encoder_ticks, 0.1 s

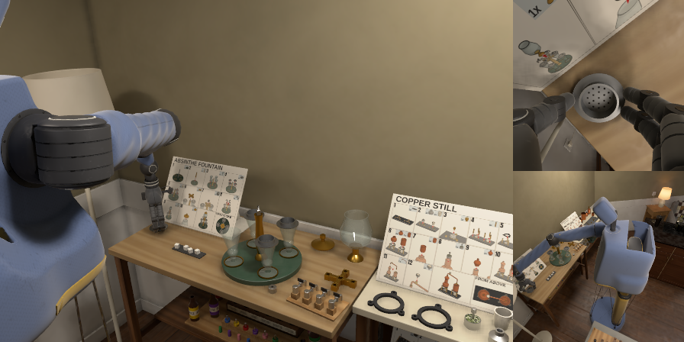R joints 81 -13 -119 42 -65 13 -69, 887 207 29, 0 -1 -100, -78 -63 0, 67, tips 0 -46 176, 15 44 178, -15 44 178. Torso joints 908. Base. Camera -539 -864 891, 87 36 -35, 36 -93 -6
2974,1900,697,2526,1304,2196,1266,67,0,-46,176,15,44,178,-15,44,178,908,0,0,2048

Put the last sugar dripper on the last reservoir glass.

2974,1900,697,2526,1304,2196,1266,58,0,-41,176,15,39,178,-15,39,178,908,0,0,2048
